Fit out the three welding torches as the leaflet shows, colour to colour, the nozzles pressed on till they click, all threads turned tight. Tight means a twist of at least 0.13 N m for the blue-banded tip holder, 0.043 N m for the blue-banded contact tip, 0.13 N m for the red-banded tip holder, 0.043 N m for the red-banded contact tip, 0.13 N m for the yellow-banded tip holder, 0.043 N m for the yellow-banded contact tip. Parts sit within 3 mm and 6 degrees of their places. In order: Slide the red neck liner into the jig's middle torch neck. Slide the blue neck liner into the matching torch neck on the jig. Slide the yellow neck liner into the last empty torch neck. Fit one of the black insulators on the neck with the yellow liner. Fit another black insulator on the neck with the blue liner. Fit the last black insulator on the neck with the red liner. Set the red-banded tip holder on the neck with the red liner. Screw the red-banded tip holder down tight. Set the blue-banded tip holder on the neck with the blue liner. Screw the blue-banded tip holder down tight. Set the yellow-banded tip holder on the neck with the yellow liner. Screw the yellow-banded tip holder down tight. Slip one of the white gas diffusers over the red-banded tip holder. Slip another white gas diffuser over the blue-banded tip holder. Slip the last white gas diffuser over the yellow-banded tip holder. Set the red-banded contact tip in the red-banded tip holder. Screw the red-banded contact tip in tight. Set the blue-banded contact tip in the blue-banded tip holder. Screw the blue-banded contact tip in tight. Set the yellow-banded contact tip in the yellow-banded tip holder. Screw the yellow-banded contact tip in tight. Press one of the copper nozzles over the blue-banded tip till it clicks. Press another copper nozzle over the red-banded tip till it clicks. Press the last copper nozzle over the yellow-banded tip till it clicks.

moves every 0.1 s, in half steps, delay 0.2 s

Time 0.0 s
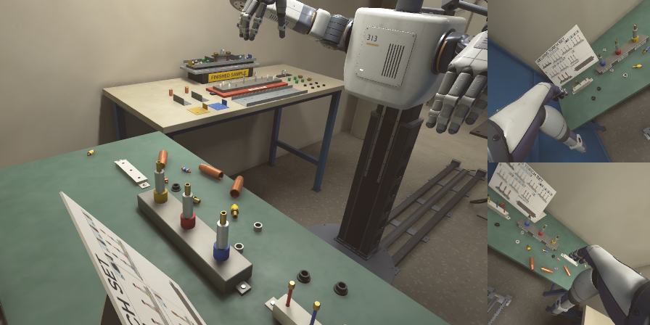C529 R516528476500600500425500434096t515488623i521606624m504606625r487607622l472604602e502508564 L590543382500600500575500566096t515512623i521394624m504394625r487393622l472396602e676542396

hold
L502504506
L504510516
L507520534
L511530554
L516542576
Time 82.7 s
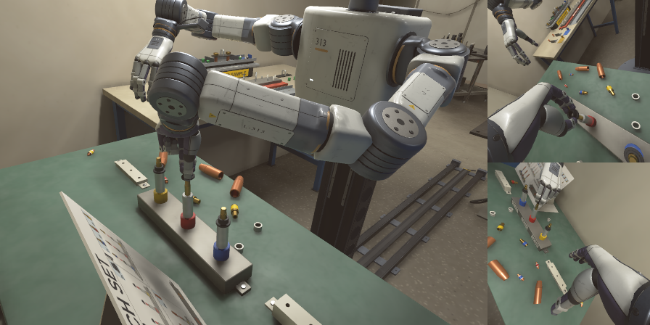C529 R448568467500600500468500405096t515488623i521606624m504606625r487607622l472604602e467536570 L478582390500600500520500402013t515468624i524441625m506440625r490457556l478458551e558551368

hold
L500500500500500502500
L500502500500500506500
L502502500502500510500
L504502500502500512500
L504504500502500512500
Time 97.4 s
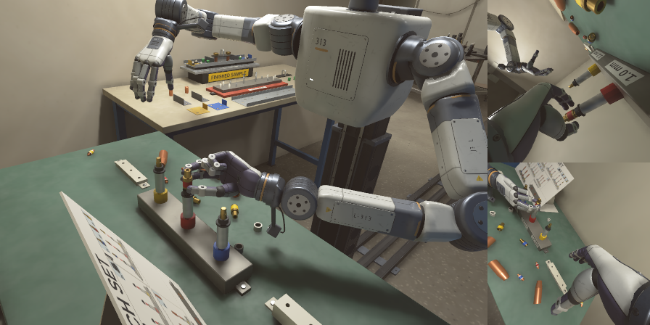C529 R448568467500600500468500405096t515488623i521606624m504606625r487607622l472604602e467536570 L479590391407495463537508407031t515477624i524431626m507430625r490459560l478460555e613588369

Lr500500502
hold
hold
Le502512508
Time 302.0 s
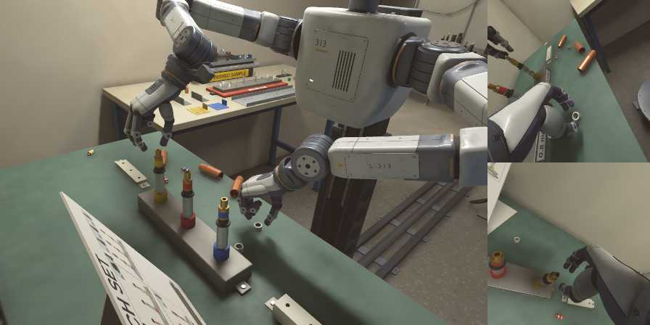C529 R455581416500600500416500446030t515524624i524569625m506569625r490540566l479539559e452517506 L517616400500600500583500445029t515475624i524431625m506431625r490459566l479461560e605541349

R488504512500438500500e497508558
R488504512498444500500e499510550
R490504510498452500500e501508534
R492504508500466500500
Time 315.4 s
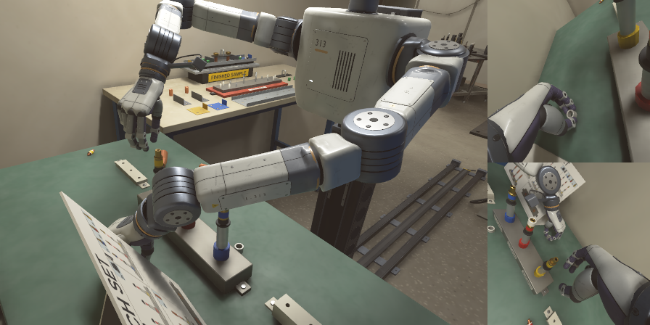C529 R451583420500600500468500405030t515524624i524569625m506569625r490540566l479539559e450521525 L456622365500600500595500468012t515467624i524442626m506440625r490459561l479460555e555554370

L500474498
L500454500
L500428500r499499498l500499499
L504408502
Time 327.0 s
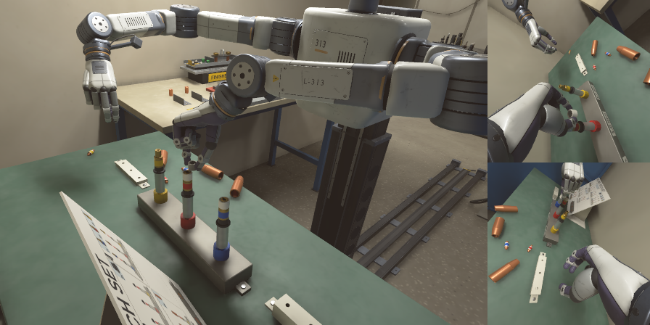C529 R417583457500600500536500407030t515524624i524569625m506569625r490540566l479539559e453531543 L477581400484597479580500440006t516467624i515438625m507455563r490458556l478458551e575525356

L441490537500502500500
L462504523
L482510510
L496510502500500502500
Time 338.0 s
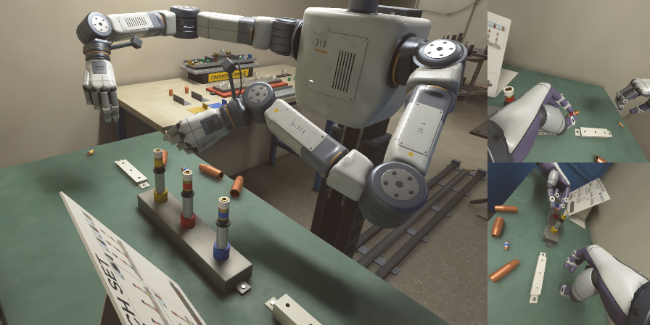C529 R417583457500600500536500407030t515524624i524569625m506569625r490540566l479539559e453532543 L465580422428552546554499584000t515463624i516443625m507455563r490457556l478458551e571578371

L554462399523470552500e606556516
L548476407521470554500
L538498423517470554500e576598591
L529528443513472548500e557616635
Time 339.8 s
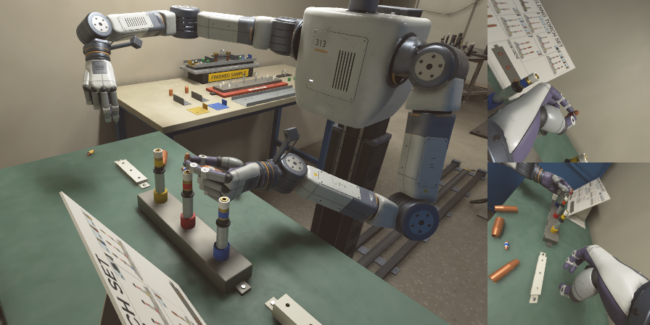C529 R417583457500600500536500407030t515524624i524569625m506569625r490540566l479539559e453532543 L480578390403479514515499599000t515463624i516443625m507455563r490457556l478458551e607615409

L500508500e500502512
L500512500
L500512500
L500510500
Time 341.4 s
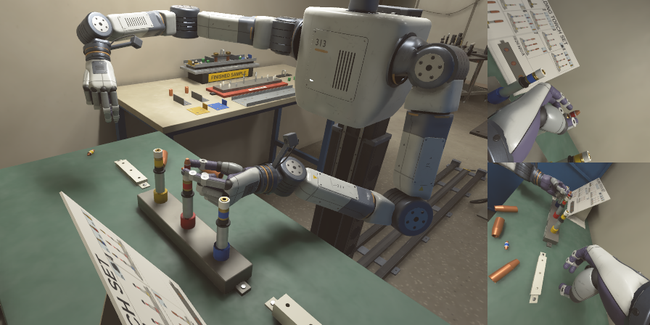C529 R417583457500600500536500407030t515524624i524569625m506569625r490540566l479539559e453531543 L480582390403479513515495599017t516474626i516427628m506457588r490457557l478458551e607616414

Lt500517496m503473505r500500502
Lm502488500r500500502l501501503
Lm501495500r500500502l500500501
Lr500500502l500500501
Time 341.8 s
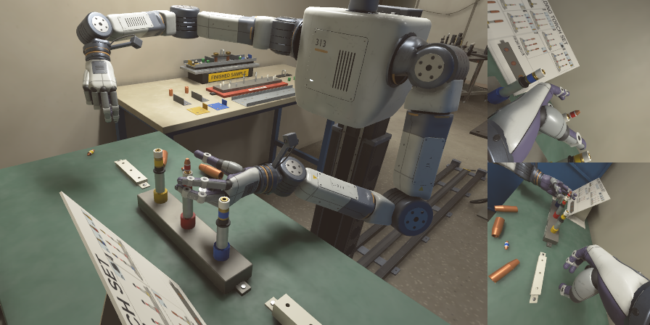C529 R417583457500600500536500407030t515524624i524569625m506569625r490540566l479539559e453531543 L480582390403479513515495599096t515510624i523396625m506398626r490459562l479461558e607616414

L500498500t500487501i500510500m500510499r500501503
L500492500t500483502i500512501m500512500r500501502
L500484500t500484501i500512500m500511500
L500472500500500498500t500488500i501511500m500512500
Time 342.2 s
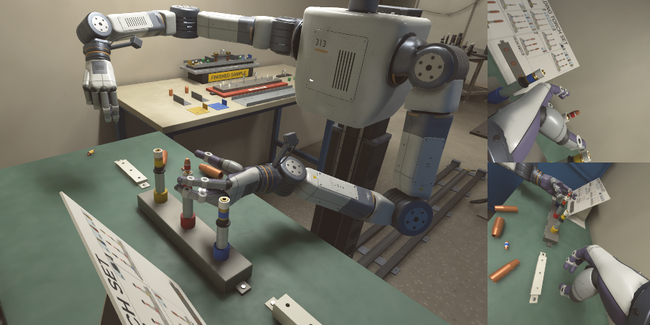C529 R417583457500600500536500407030t515524624i524569625m506569625r490540566l479539559e453531543 L480581390403479513515495599090t515505624i523402626m506399625r490459565l478461559e607616414

L500464500498502492500t500489500i501511500m500512500e491492466
L500462500496502482500t500486500i500511500m500512500e491484444
L498466500495504470500t500488500i500511500m500512500e486470414
L498474500493506456500t500490500i500512500m500512500
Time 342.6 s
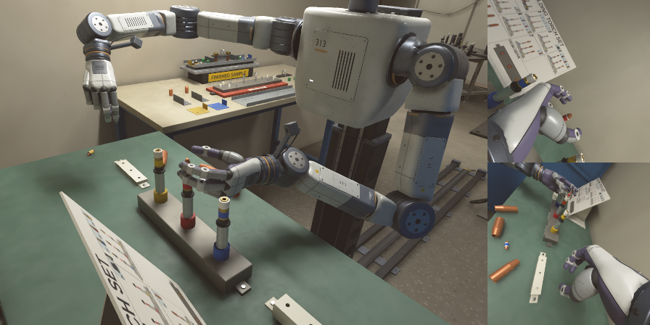C529 R417583457500600500536500407030t515524624i524569625m506569625r490540566l479539559e453532543 L480576390403483514515495599058t515488625i524416626m506415625r490459566l478461560e606615410

L498482498489510446500t500491500i500512500m500513500
L496486500487510440500t500501500i500502500m500502500
L496488502487510438500t500496499i500503499m500503499r500500499l501500499
L494488504485510438500t500499500i500502500m500502500r500501500l501500500e431430429
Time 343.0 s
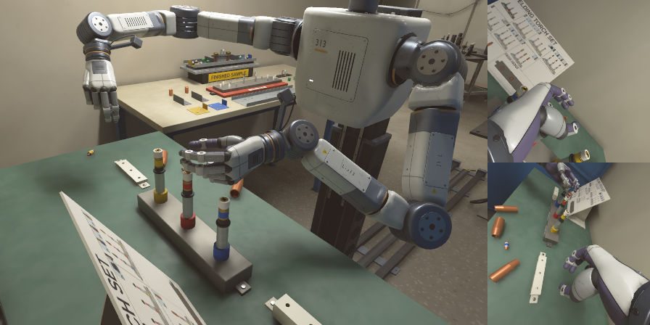C529 R417583457500600500536500407030t515524624i524569625m506569625r490540566l479539559e453532543 L480572390403514519518496598031t515476625i524430626m506429626r490459566l478461560e602607391

L494488500485510438500t500495499i500505499m500505499r500500499e423426440
L492490500485508440500t500492498i499505499m500505499r500500498l500500498e415426454
L492490502485508440500t499500500i500501500m500501500r500500501l500500501e413418460
L490490502483508440500t500498500i500501500m500501500r500500501l500501500e413414472
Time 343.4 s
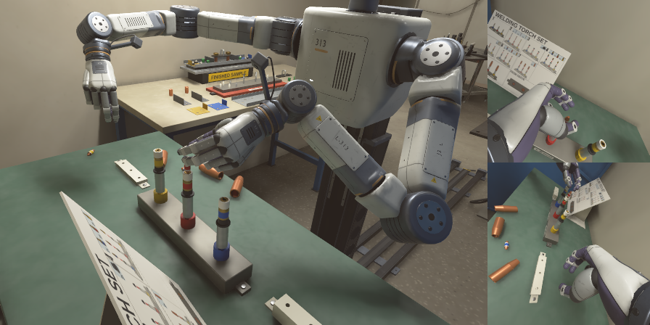C529 R417583457500600500536500407030t515524624i524569625m506569625r490540566l479539559e453531543 L480571390419555521523497597026t515473624i524433625m506432625r490460565l479461559e589593377

L490488500483506440500t500503501i500498501m500499501l500500501e414416486
L490490502481506440500t501497500i500501500m500502500r500500499
L490492504481508440500t500501500i500499500m499500500r499500500
L488494506481508440500t500495499i500503499m500503499r500500499l500500499e428402499
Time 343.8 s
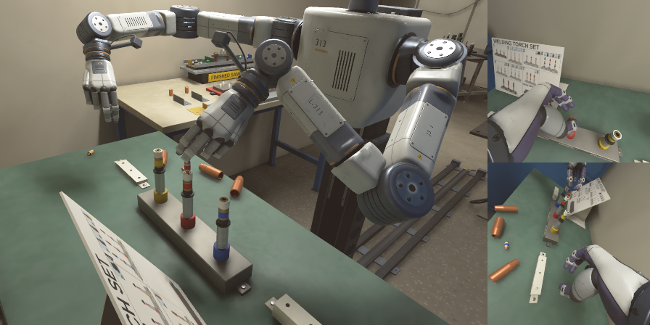C529 R417583457500600500536500407030t515524624i524569625m506569625r490540566l479539559e453531543 L479570390449585515527498596024t515472624i524434625m506433625r490460566l479461559e571577371

L488498504483506446500t500501500i500500501m500501500r500500501l500500501e446374485
L490500500483504456500t500496500i500502500m500502500r500500499l500500499e462376485
L496504498487502466500t501493498i500503499m500503499r500500497l501500497e472406497
L498506500494502480500t500502501i500500499m500499501r500500501l501500500
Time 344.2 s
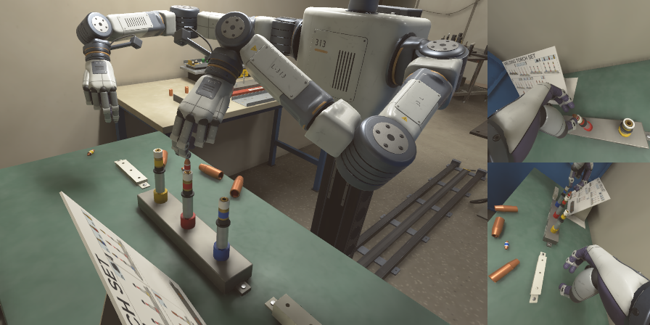C529 R417583457500600500536500407030t515524624i524569625m506569625r490540566l479539559e453532543 L478570391487599505531500595020t515470624i524435625m506435625r490460566l478461559e557557370

L498506500498502490500i500499501m500498501r500500502e492474502
Li500498501m500498501r500500502l500500502
hold
hold
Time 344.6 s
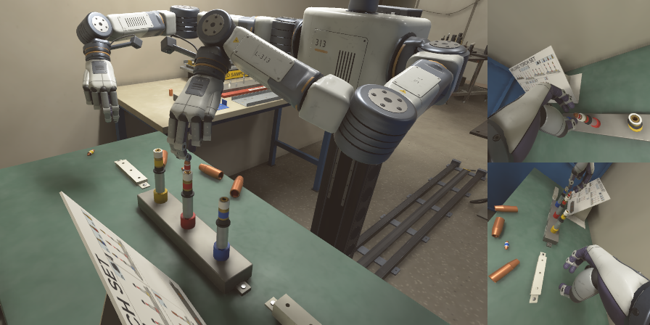C529 R417583457500600500536500407030t515524624i524569625m506569625r490540566l479539559e453532543 L478571391500600500532500595020t515470624i524435625m506435625r490460566l479461559e553545370

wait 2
L500504500t500496500i500501500m500501500
L500510500t501492498i500503499m500503499r500499499l500500499e504494496
L500518500t500496499i500501500m500502499r500499500l501500500e506492494
L500522500t500501500i500501500m500501500l500500501e506492494
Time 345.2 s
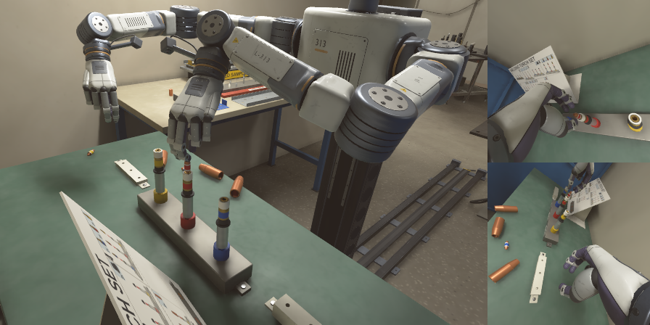C529 R417583457500600500536500407030t515524624i524569625m506569625r490540566l479539559e453532543 L478572391500600500532500595020t515470625i524435625m506435625r490460566l479461559e553544370

L500526500r500500501l500500501e504496496
L500526500e504496496
L500520500e504494496
L500514500e504492496
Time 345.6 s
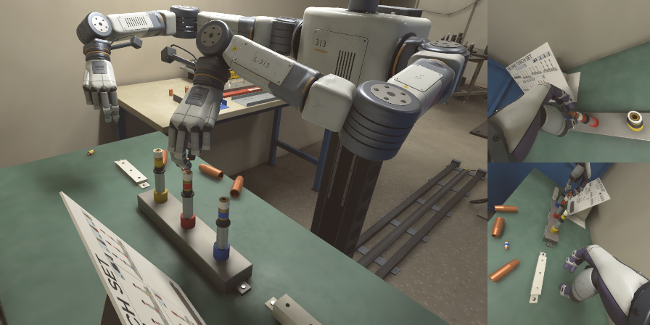C529 R417583457500600500536500407030t515524624i524569625m506569625r490540566l479539559e453532543 L478577391500600500532500595017t515469624i524437625m506437625r490459566l479461560e554542369

L500506500500498502500e502494498
hold
L500500500500500500500
hold
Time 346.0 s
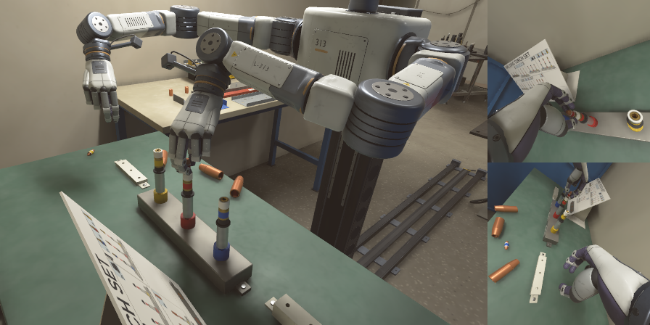C529 R417583457500600500536500407030t515524624i524569625m506569625r490540566l479539559e453531543 L478579391499600500532500595017t515469624i524437625m506437625r490459566l479461560e555541368

hold
Lt500495500i500504500m500505500
Le500484498
L500500500500502500500i500504500m500505500
L500498500500506500500t500496500i500504500m500505500e506482494
L502500500500516500500t500496500i500504500m500505500e512486490
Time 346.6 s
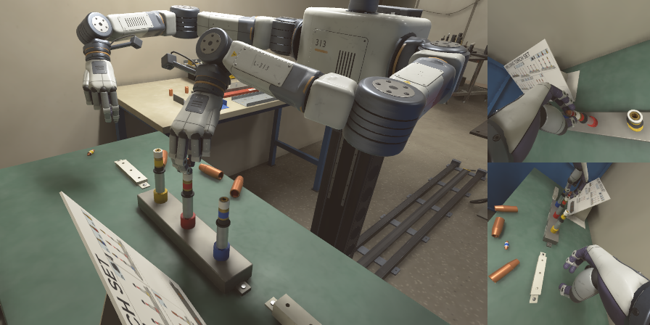C529 R417583457500600500536500407030t515524624i524569625m506569625r490540566l479539559e453532543 L478579390500600500532500595010t515465624i524440625m506441625r490459566l479461560e555540368

L502500500500530500500t500498500i500505500m500500499
L502500500500552500500t500499500i500502500m500502499
L500500500500574500500t500494498i499502499m500504498r500500499l500500499
L502500498502590500500t500490496i499504498m500507498r500500497l501500497
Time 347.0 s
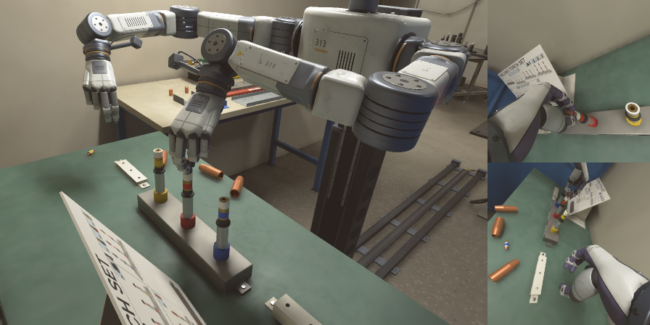C529 R417583457500600500536500407030t515524624i524569625m506569625r490540566l479539559e453532543 L478579390500600500542500591005t516464625i524443626m506443626r490459566l479461560e557537366

L502500498502600500500t501486495i499506497m500507497
L502500498500604502500r500500497
L500500500500606502500t499488496r500500497l501500497
L500500500502604500500
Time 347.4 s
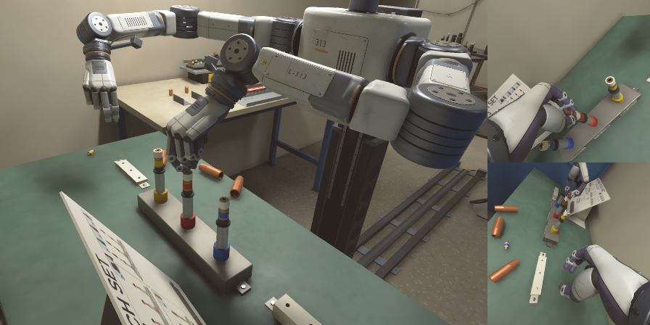C529 R417583457500600500536500407030t515524624i524569625m506569625r490540566l479539559e453532543 L478579390501600500590499543003t516462624i524444625m507444625r490460564l479461557e570539358

L500500500502598500500r500500497
L500500500502596502500r500500497l500500498
L500500500500596502500
L500500500500600500500r500499497l500500498
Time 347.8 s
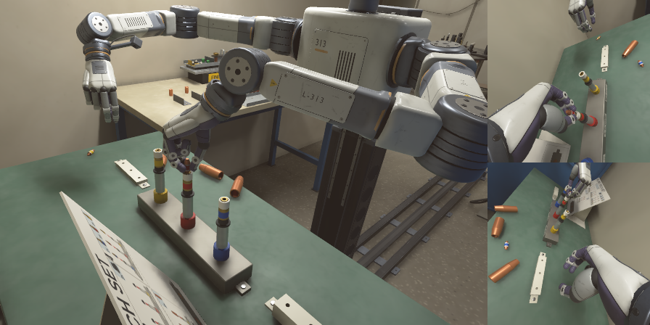C529 R417583457500600500536500407030t515524624i524569625m506569625r490540566l479539559e453532543 L478579390501600500596499474003t516462624i524444625m507444625r490460560l479461555e578541355

L498500500500602500500
L498500500500606500500
L498500500500606500500r499499499l500499499
L500500500500598500500e415470554
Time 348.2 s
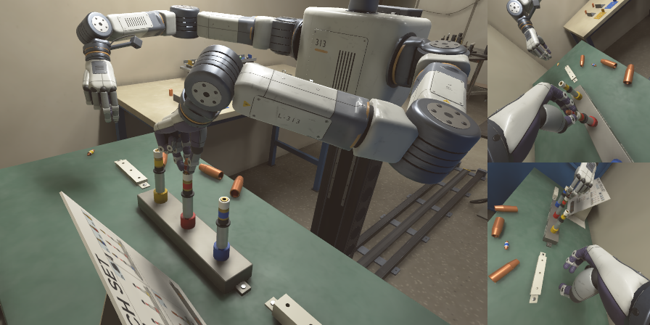C529 R417583457500600500536500407030t515524624i524569625m506569625r490540566l479539559e453531543 L478579390500600500556500417003t516462624i524444625m507444625r491459557l479461552e570545359

L500500500500580500500
L500498500498554500500r500499499l500499499
hold
L500498500498506500500
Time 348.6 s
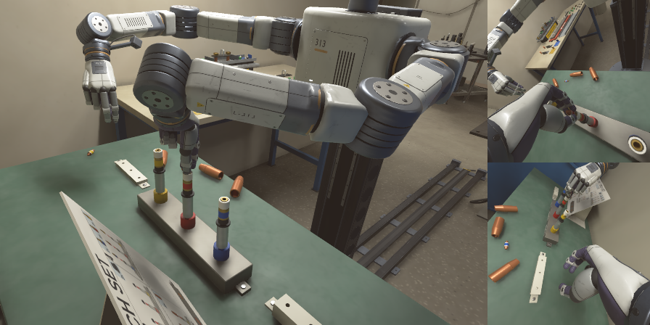C529 R417583457500600500536500407030t515524624i524569625m506569625r490540566l479539559e453531543 L478579390500600501497501400003t516462624i524444625m507444625r490458557l479460552e554541369

hold
Li498504499m499506498r500499500l500499500
Lt499494498i499502499m500503499
Lt500501500i501500500m500499500r500501500l500501500
L500500500500488500500t500503500i501498500m500497500r500501500l500501500
L500500500500470500500t500504500i500496500m500495500
